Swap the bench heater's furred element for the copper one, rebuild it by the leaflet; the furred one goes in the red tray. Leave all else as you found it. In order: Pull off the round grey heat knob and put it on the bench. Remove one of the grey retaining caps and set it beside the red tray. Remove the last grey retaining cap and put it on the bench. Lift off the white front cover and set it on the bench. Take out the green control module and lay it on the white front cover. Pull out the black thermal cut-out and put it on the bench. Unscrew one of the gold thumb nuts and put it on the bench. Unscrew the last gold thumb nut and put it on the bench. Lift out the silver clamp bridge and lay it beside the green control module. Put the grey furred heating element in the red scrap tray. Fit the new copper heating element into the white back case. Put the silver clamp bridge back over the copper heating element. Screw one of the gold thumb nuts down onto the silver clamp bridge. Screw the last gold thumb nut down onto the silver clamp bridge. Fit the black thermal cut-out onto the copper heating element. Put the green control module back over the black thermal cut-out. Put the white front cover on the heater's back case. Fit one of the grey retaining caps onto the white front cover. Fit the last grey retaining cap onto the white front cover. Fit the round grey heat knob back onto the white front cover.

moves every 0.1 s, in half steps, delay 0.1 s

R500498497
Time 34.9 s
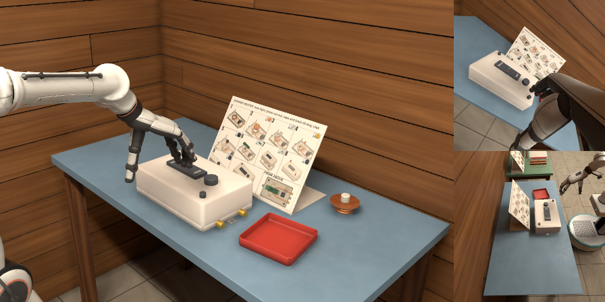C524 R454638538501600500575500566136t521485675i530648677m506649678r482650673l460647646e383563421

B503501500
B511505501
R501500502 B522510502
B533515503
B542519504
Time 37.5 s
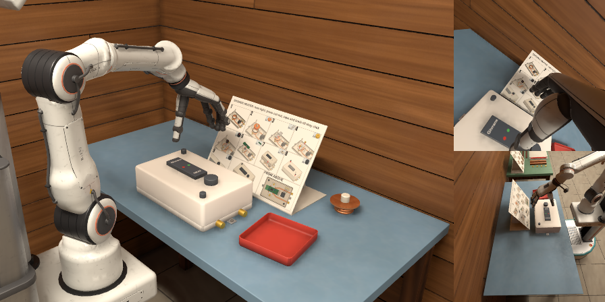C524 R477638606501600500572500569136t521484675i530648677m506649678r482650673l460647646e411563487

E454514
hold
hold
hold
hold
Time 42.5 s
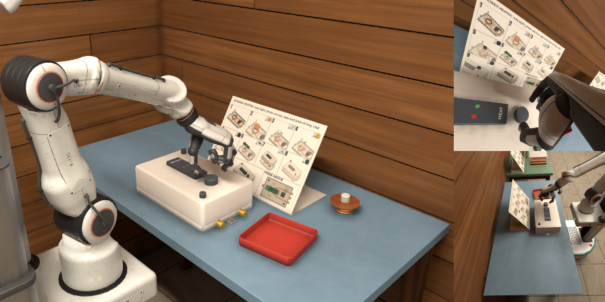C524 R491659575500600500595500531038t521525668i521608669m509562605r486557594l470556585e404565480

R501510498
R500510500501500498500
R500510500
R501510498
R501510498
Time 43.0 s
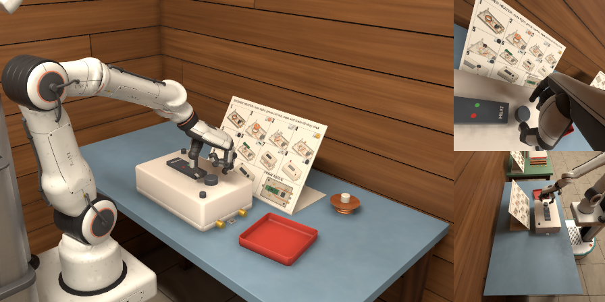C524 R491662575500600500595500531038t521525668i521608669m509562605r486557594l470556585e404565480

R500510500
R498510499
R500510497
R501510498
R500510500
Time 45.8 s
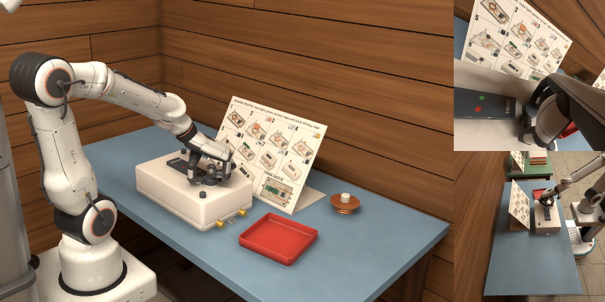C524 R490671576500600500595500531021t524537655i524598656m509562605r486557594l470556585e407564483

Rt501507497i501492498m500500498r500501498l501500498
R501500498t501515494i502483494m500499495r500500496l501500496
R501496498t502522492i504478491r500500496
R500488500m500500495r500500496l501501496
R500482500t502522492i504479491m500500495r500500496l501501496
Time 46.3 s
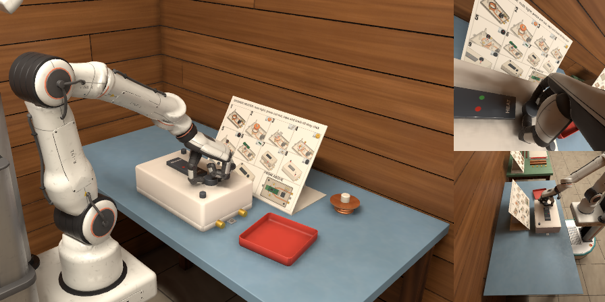C524 R490670576500600500595500531017t524540654i525595655m509561600r486557589l470556581e407564483

R500480500r500500496
R501486498m500500496r500501496l500501497
R501486498m500500496r500501496l500501497
R501486498
R500484500m500501496r499501496l500501497
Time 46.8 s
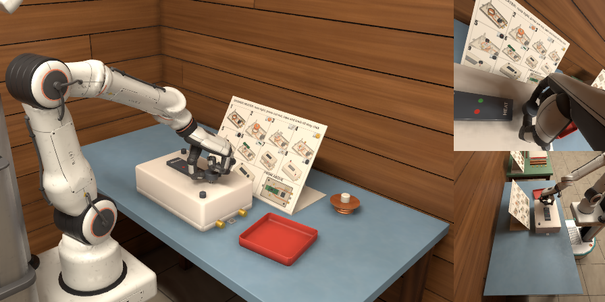C524 R490666576500600500595500531017t524540654i525596656m509561593r487558583l470558575e406564481

R500482500
R501478498
R516474495m500502498r500502499l500501499
R537474488
R570488480500504500500
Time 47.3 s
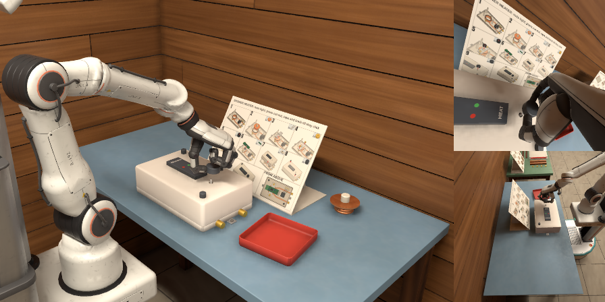C524 R494660575500600500595501531018t524540654i525596656m509564589r486560580l469559573e404564481

R602500472500510500500r499502499
R617510465500510500500
R621514463500510497500
R621520463501510496500
R622528465501510496500
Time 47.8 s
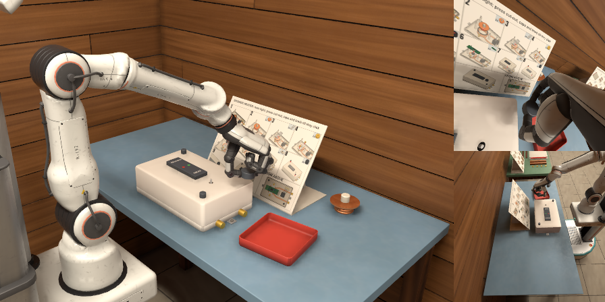C524 R525663566498600500597502523019t524540654i525596656m509564589r485561579l469560573e416562496

R619534465501510496500
R618538464499508494500
R618540464499508494500
R615540464501510496500
R618542464501510496500
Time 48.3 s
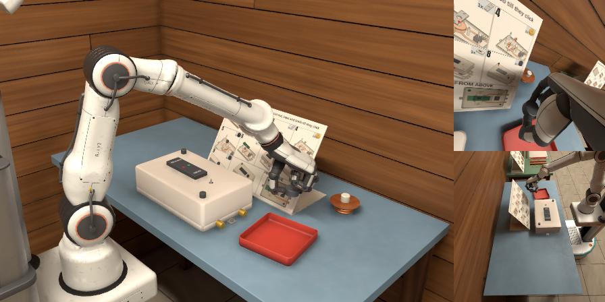C524 R557673557498600500599502516019t524540654i525596656m509564589r485561579l469560573e441567507

R617544465499510494500
R610544468499510494500
R604542469499508494500
R586538472499508494500
R567534478
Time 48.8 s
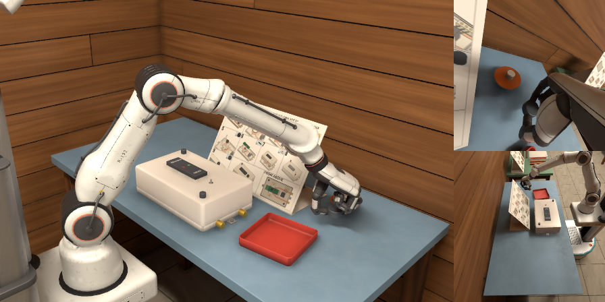C524 R586685549498600500600502508019t524540654i525596656m509564589r485561579l469560573e465579512

R545532487501504496500
R527528491
R510514497
hold
R499498502
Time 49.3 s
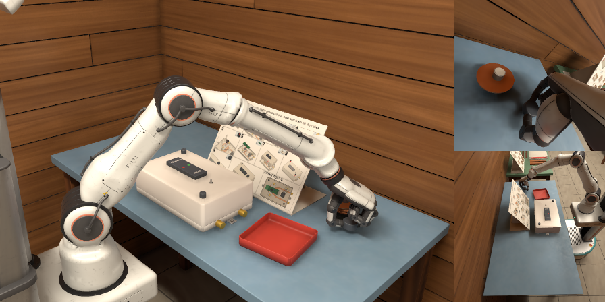C524 R594691546499600500600501506019t524540654i525596656m509564589r485561579l469560573e471584512

hold
hold
R496500502500500497500
R496502502
R497506500
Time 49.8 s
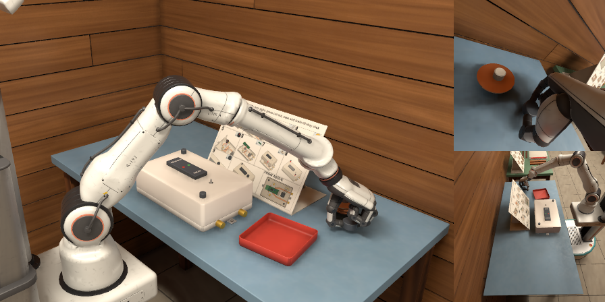C524 R593692547501600500600499506019t524540654i525596656m509564589r485561579l469560573e471583512

R498508499
R497508500
R497508500
R498508499
R498508499
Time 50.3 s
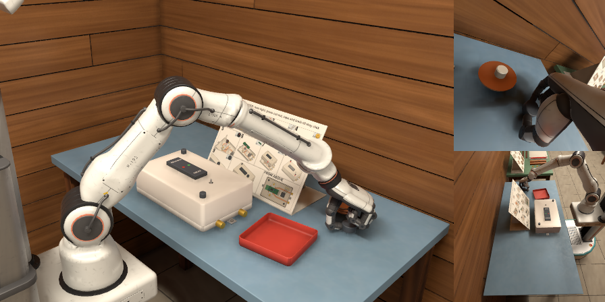C524 R593695547501600500600499506019t524540654i525596656m509564589r485561579l469560573e472584513

R498508499
R497510500
R498498499
hold
hold
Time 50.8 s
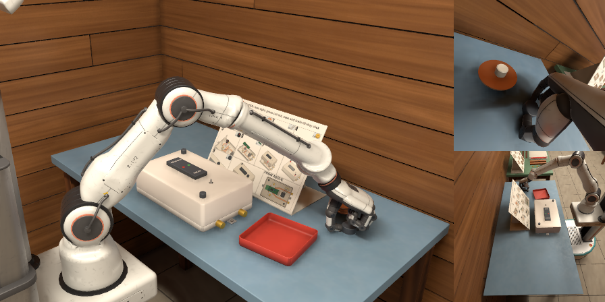C524 R594696547501600500600499506019t524540654i525596656m509564589r485561579l469560573e472585513

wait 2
R497498500
Rt502514496i502484494
R497496500t501504499i501495499
R498494499t500499500i500501500
R498492499t499499499
R498492499t499499499i500502499
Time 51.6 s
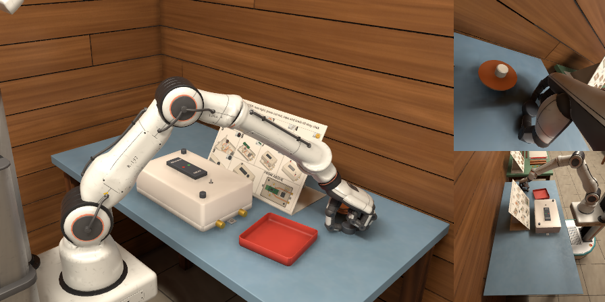C524 R593695547501600500600499506022t525538654i524598656m509564589r485561579l469560573e472584513

R497492500t500498500i500502500
Rt497494504i498505504m500499503r500499502l500499502
R498494499t497493505i498506506m500498509r500498506l501497504
R498496499t499495503i499503503m500497511r501495507l501497508
Rm500499510r500498508l501499505
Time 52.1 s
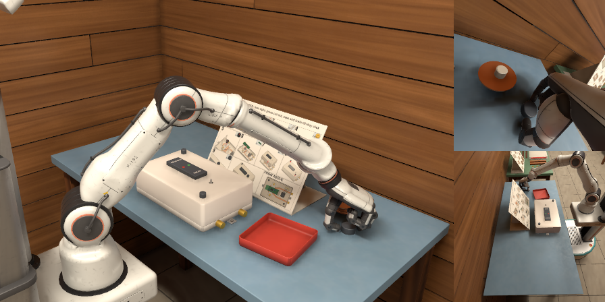C524 R593694547501600500600499506031t522531658i523604661m509562597r486558585l469557577e471584512

Rt501499500i500499499m500500507r500500505l500500505
Rm500501505r500501505
Rm500500503r500500503l500500502
Rr500500503l501500502
R496496499r500500502
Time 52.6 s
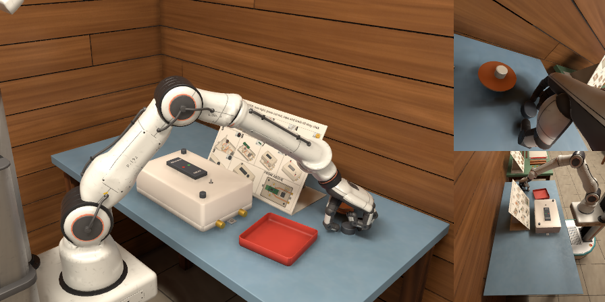C524 R593694547501600500600499506031t523530658i523603660m509562605r486557592l469557582e471584513

Rl501499501
R498496499l500499501
hold
Rt500501499i500500499
R497482500t501506497i501494497l501500501
R497458500t501506498i501495499
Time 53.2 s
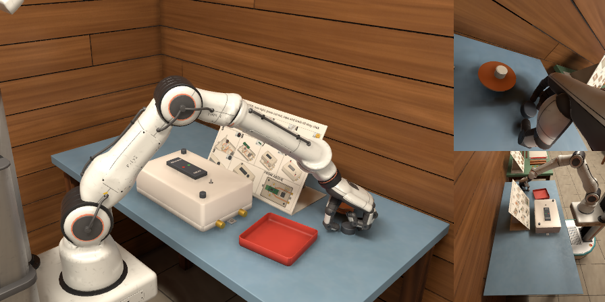C524 R593693547501600500600499506029t523531657i523602659m509562605r486557593l469556584e471583512

R476440502500502500500t500506499i501495499m500500498r500500499l501500499
R443440502499506502500t500499499i500501499m500500501r500499500l501500500
R411446505499510502500t500500499i500496499m500500501l500499500
R392456503499512502500i501495499m500500501r500500501l500500501
R382460506499512502500t501505499
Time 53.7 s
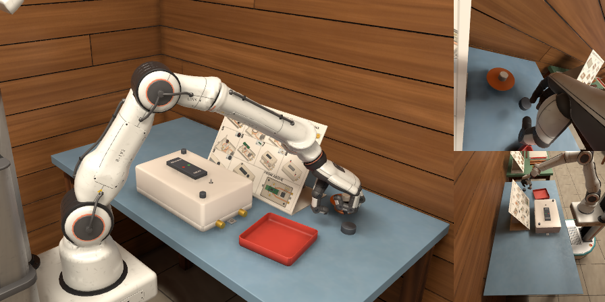C524 R576678548501600500600499499022t523535655i524595657m509562606r486557594l470555585e454572510

R381462505500512503500t501508498i501494497m500500498r500501499l500501499
R381466505499514504500t502516495i502487494m500500496r500500496l501500496
R382468506499514504500t500499500i499500500m500500501r499500500l501500500
R382470506499512504500t500502500i500497500m500500499r500500499l500500499
R381472505498512506500t499493503i498507503m500501503r500500502l500500502
